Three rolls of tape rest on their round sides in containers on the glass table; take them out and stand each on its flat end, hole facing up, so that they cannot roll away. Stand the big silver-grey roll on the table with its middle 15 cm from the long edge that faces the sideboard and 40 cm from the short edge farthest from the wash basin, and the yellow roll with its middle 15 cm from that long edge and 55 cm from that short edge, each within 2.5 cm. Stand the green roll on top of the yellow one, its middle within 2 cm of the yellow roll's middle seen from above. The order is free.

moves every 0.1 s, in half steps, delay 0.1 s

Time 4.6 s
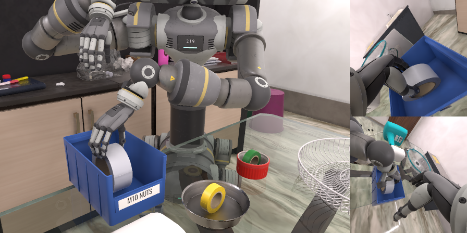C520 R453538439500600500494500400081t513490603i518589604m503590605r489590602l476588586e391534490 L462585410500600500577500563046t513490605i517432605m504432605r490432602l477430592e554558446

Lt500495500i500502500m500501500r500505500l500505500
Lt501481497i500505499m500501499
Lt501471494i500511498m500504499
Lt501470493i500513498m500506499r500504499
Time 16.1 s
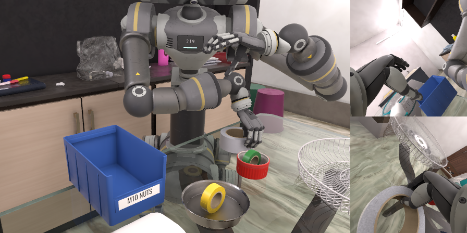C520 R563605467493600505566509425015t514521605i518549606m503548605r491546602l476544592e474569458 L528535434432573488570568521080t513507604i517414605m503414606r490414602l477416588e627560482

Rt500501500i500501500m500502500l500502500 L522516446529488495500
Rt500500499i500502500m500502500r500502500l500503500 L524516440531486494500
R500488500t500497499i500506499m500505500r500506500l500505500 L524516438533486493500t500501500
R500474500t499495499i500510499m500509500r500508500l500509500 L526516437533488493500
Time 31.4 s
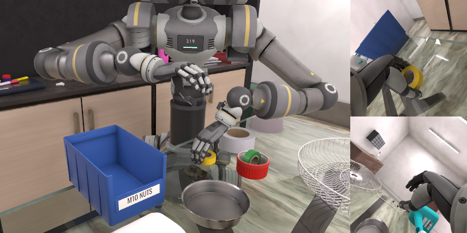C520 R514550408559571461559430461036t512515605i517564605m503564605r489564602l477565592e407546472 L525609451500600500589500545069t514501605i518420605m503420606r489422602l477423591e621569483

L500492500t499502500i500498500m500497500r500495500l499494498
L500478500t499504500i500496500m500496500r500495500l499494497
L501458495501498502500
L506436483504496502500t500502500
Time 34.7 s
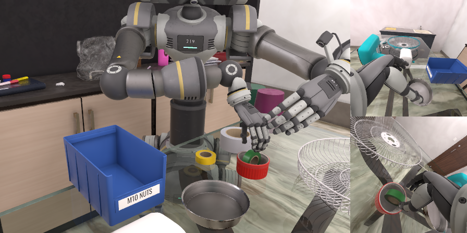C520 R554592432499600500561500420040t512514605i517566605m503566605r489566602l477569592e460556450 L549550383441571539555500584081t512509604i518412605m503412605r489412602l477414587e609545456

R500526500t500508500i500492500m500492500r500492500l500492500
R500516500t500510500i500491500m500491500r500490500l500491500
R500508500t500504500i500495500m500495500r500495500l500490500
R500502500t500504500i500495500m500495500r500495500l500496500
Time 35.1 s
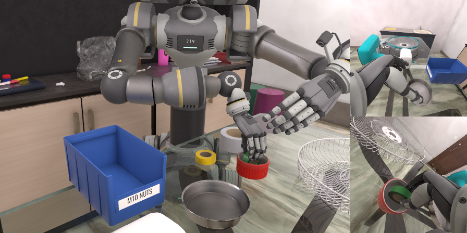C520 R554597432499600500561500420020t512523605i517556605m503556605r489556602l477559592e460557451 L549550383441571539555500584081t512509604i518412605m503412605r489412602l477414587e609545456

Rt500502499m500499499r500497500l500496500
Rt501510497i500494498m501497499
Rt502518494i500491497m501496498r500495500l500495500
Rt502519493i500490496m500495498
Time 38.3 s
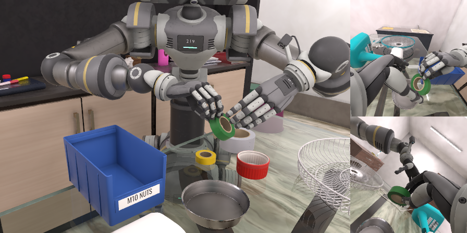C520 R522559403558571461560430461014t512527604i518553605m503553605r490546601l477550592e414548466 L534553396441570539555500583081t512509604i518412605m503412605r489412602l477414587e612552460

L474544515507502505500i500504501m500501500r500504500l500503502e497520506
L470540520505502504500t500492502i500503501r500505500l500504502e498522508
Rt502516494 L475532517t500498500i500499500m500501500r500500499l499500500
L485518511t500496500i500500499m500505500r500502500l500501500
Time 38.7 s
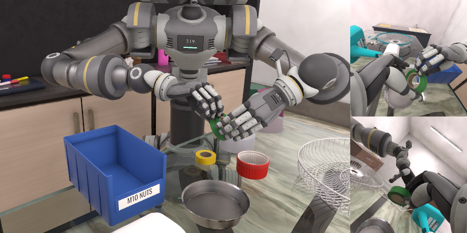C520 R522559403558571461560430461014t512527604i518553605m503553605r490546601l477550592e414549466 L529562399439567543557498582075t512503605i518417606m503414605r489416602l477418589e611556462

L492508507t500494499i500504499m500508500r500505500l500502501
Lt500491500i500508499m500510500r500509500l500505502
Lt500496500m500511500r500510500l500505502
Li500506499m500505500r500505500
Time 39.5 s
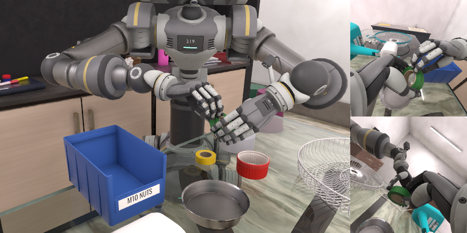C520 R522559403558571461560430461014t512526604i518553605m503553605r490546601l477550592e414549466 L527564400439567543556498582058t513497605i518426605m503427605r489429602l477427592e611557462

Rt502513496i499492497m500495497 Lt501481499i500509500m500505499
Rt501504499i500497499m500498499 Lt501481498i500511499m500507499r500501500l500501500
Rt500499500i500501500m500501500 Lr500502500l500502500
Rr500501500l500501500 Lt502482498
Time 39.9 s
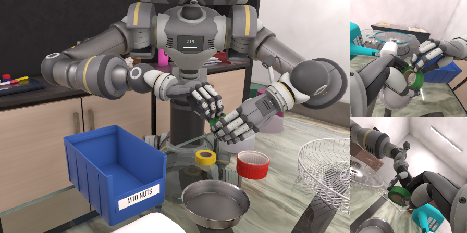C520 R522559403558571461559430461016t512525604i518553605m503553605r490546601l477550592e414549466 L527564400439567543557498582055t512494605i518427605m503427605r490431602l477430592e611557462

Ri500501500m500501500r500502500l500502500 Li499511500
Rt500499500i500501500m500501500
Rt500497500i500503500m500503500r500504500l500504500
Rt500495500i500504500m500504500r500504500l500504500 Lt501484499i499510500
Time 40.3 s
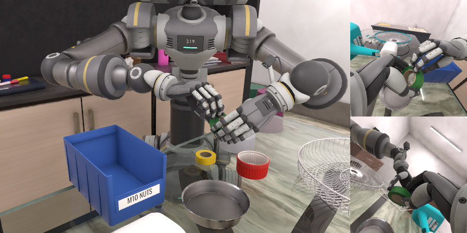C520 R522559403558571461560430461019t512524604i518555605m503555605r490548601l477551592e414549466 L527564400439567543556498582055t513494604i518427605m503427605r489432602l477432592e611557462

Rt500497500i500503500r500504500l500504500
Rt500498500r500507501l500505500
R498498501t500499500i500501500m500501500r500508501l500507500 Lt501483499
R494492506t500495500i500505500m500504500r499510500l500509500
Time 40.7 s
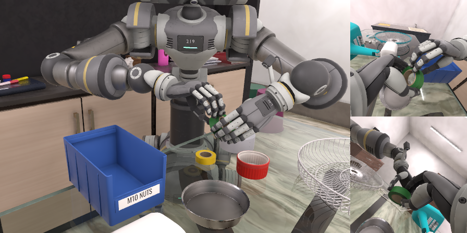C520 R522559403558571461560430461026t512520604i518558605m503559605r490554602l477557592e414548466 L527564400439567543556498583055t513494604i517427605m503427605r489432602l477432592e611557462

R485482511m500505500r499508500l500508499 L499502503t501482498i500511499m501507499
R473468518 L499506514495504496500
R465458523t501498501 L497514527491508492500t500481498
R470464520 L495522544483512487500t500482499
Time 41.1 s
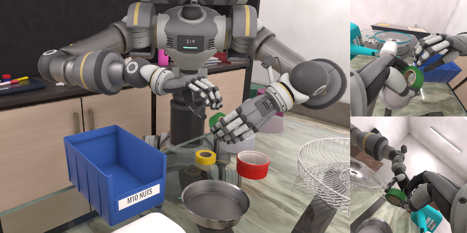C520 R518554406558571461559430461035t512516604i518563605m503564605r489564602l477566591e409543469 L527565402441569543558499581055t513494604i518427605m503427605r489432602l477432592e612557463

R480478514 L496530558478516482500t500484499i499510500m501506500
R491490508 L496536565477518481500t501485499i499509500
R497496502 L495536567475518480500
L494536570475518480500
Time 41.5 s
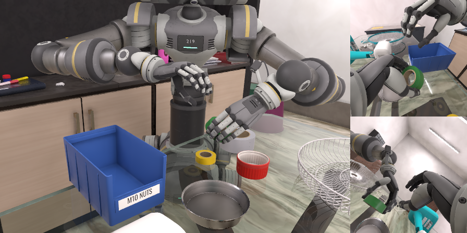C520 R514550408558571461559430461036t513515605i518563605m503564605r489564602l477566591e406541471 L527572415456582536567503574055t512495604i518427605m503427605r489432602l477432592e618558468

L494534570476518479500t501484499
L493536568476520479500t501483499m500506499
L495536567475520480500
L494538570475518480500i500510500e513498515
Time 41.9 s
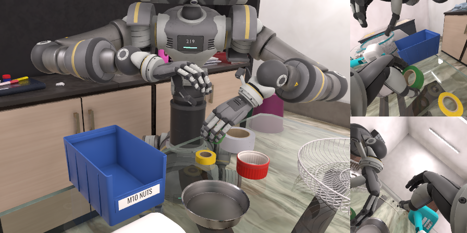C520 R514549408558571461559430461036t513515605i518563605m503564605r489564602l477566591e406540471 L526580429475594524578505562055t512495604i517427605m503427605r489432602l477432592e621558473

L493538568475518477500e510500513
L494544566476518479500e502510512
L496552565477518481500
L498560552482514485500t501482498m501507499
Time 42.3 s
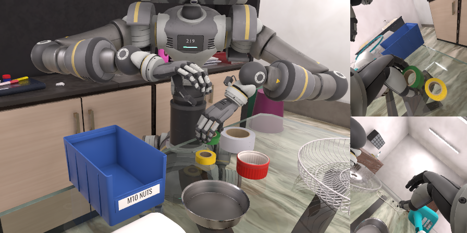C520 R514549408558571461559430461036t513515605i518563605m503564605r489564602l477566591e406540471 L525590444492599508586502551055t512495604i518427605m503427605r489432602l477432592e623560476

L496558537487510489500i499511499
L499546522492506493500
L501528509t501482499
L500514500t501483499i499509500m500506499
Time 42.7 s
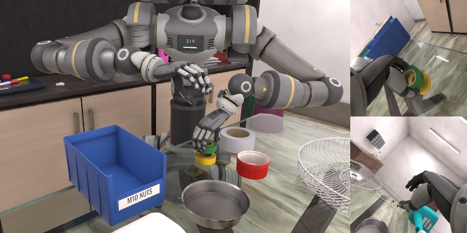C520 R514549408558571461560430461036t513515605i518563605m503564605r489564602l477566591e406540471 L525601451500600500589500545055t512495604i518428605m503427605r489432602l477432592e622565480

Lt501484499
L498500501t501485500i500508500m500505500
hold
L500500500t500483499i500509499m501506499
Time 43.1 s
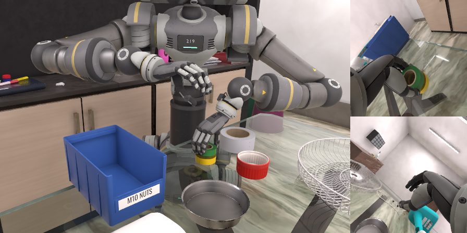C520 R514549408558571461559430461036t513515605i518563605m503564605r489564602l477566591e406540471 L525602451500600500589500545055t513495605i518427605m503427605r489432602l477432592e622565480

L502504499t501481498i499511499
L502510499
L500512500m500507499
L500510500
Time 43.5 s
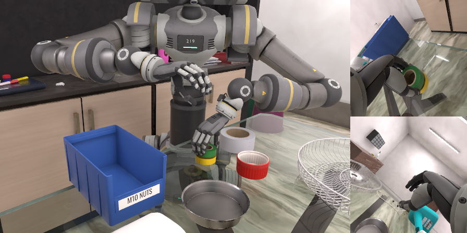C520 R514549408558571461559430461036t513515605i518563605m503564605r489564602l477566591e406540471 L525604451500600500589500545055t513494605i518427605m503427605r489432602l477432592e622565480

L500510500
L500512500
L500500500t500483499i500510500r500502500
hold
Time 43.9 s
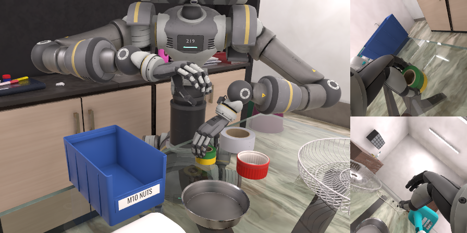C520 R514549408558571461559430461036t513515605i518563605m503564605r489564602l477566591e406540471 L525605451500600500589500545055t513495604i518427605m503427605r489432602l477432592e622566480

hold
hold
hold
L500500500
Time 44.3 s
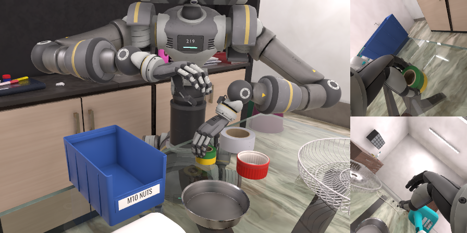C520 R514549408558571461559430461036t513515605i518563605m503564605r489564602l477566591e406540471 L525604451500600500589500545055t512495604i518428605m503427605r489433602l477432592e622566480

Lt500488500i499507500m501504500
Lt500496500i500502500m500501500r500501500
Lt500501500i500499500m500499500r500499500
Ll500499500
Li500499500m500499500r500498500l500498500
Lt500501500i500499500m500499500r500498500
Lt500503500i500496500m500497500r500496500l500497500
Lt500506500i500494500m500494500r500492500l500494500
Lt500504500r500489500l500492499
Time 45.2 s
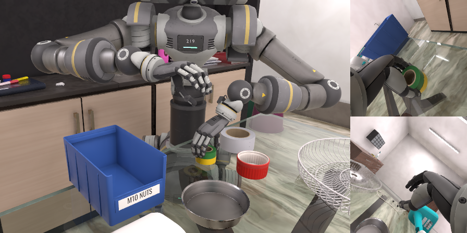C520 R514549408558571461559430461036t513515605i518563605m503564605r489564602l477566591e406540471 L525604451500600500589500545062t512498604i518424605m503424605r489429602l477428592e622566480

Ll500494498
L500496500t500501500m500498500r500495500l500494498
L500482500t500504500i500496500m500496500r500495500l499494497
L499462498
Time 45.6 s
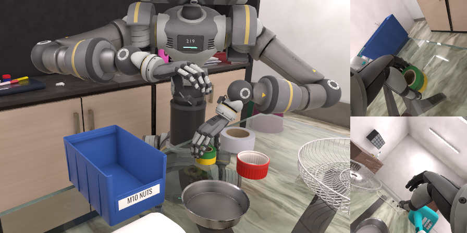C520 R514549408558571461559430461036t513515605i518563605m503564605r489564602l477566591e406540471 L525604451500600500589500545070t512502604i518420605m503419605r489419602l478421590e622565480

L499434491
L498412485
L498406476
L497406470
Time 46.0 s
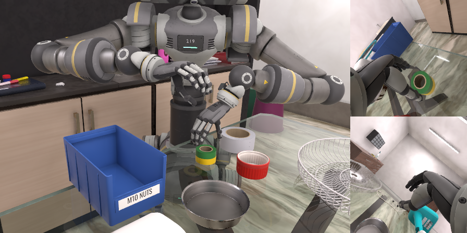C520 R514549408558571461559430461036t513515605i518563605m503564605r489564602l477566591e406540471 L525588448500600500589500545077t512506604i518416605m503416605r489416602l477419589e621559473

L498410469
L499420470
L499444478
L499466487
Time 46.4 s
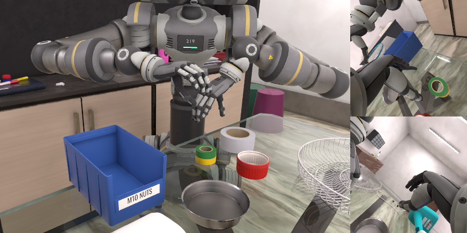C520 R514549408558571461559430461036t513515605i518563605m503564605r489564602l477566591e406540471 L524570442500600500589500545077t512506604i518416605m503416605r489416602l477419589e618552466

L499484494
hold
hold
hold
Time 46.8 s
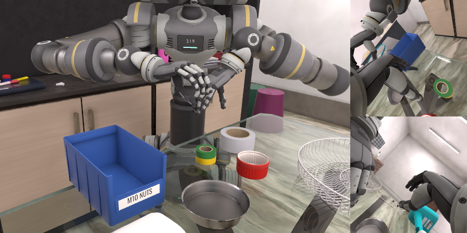C520 R514549408558571461559430461036t513515605i518563605m503564605r489564602l477566591e406540471 L524567441500600500589500545077t512506604i518416605m503416605r489416602l477419589e617551465

hold
hold
hold
hold
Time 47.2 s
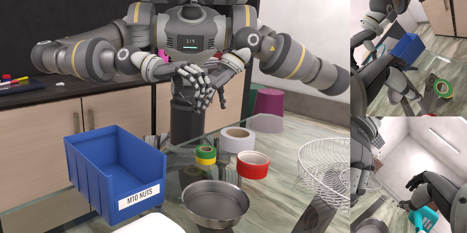C520 R514549408558571461559430461036t513515605i518563605m503564605r489564602l477566591e406540471 L524567441500600500589500545077t512506604i518416605m503416605r489416602l477419589e617551465

hold
hold
hold
hold
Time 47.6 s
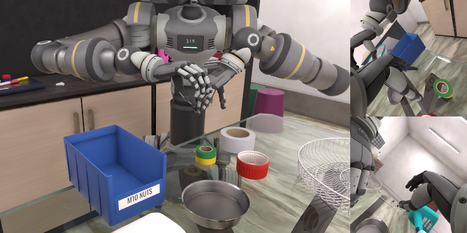C520 R514549408558571461559430461036t513515605i518563605m503564605r489564602l477566591e406540471 L524567441500600500589500545077t512506604i518416605m503416605r489416602l477419589e617551465

done
